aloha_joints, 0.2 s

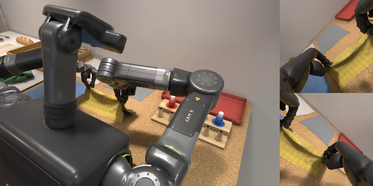R joints 116 3 -86 110 66 -97 99, 434 103 885, 2 0 -100, 99 10 2, 0, tips 20 42 123, 23 56 126, 5 46 125, -10 43 56, -22 42 51. L joints 96 82 -65 134 75 -78 47, 437 296 885, 2 0 -100, -99 11 -2, 0, tips 15 -41 123, 25 -51 126, 6 -54 124, -10 -43 56, -22 -41 51. Torso joints 139. Base. Camera -100 -305 1380, 71 43 -56, 54 -84 3
[1.681, 1.429, -1.128, 2.347, 1.300, -1.354, 0.821, 0.00, 0.015, -0.041, 0.123, 0.025, -0.051, 0.126, 0.006, -0.054, 0.124, -0.010, -0.043, 0.056, -0.022, -0.041, 0.051, 2.022, 0.049, -1.505, 1.912, 1.146, -1.689, 1.724, 0.00, 0.020, 0.042, 0.123, 0.023, 0.056, 0.126, 0.005, 0.046, 0.125, -0.010, 0.043, 0.056, -0.022, 0.042, 0.051, 0.139, 0.000, 0.000, 0.000]

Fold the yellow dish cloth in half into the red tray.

[1.729, 1.410, -1.080, 2.321, 1.363, -1.414, 0.800, 0.00, 0.016, -0.051, 0.119, 0.021, -0.040, 0.122, 0.005, -0.049, 0.122, -0.010, -0.043, 0.056, -0.021, -0.041, 0.051, 2.061, 0.052, -1.458, 1.896, 1.182, -1.717, 1.696, 0.00, 0.017, 0.050, 0.120, 0.022, 0.049, 0.123, 0.005, 0.041, 0.122, -0.011, 0.043, 0.056, -0.021, 0.041, 0.051, 0.139, 0.000, 0.000, 0.000]
